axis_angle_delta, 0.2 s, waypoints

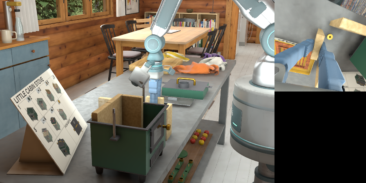R 485 -98 129, 0 0 -100, 30 96 0, 19. Base. Camera 479 1291 590, 5 -96 -29, -100 -5 0

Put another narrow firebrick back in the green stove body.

position: 0.0 0.0 2.0; rotation: 0.84 -0.53 -0.13 0.2; gripper: 0.0
base: 0.0 0.0 0.0
